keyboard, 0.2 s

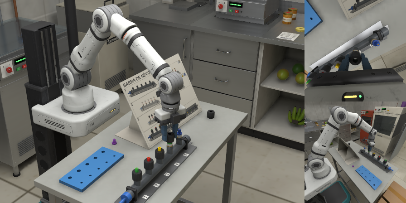R 62 862 1381, -1 100 0, 86 0 52, 34. Camera 987, 0 46 89, 100 1 0

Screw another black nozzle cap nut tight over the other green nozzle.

> f4 x10
